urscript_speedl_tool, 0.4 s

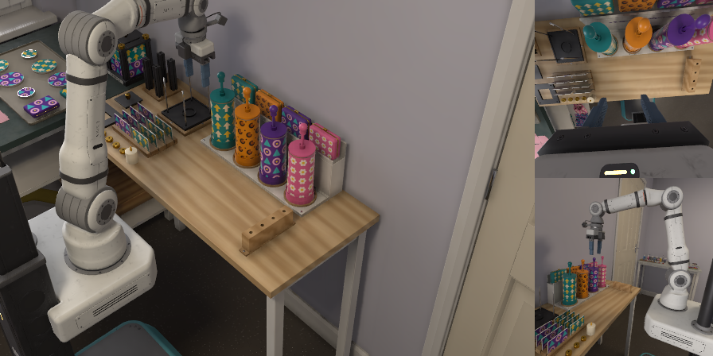R -187 1020 1584, 1 100 0, 68 0 -74, 60. Base. Camera 1359, 0 66 75, 100 0 0

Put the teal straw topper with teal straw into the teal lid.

halt
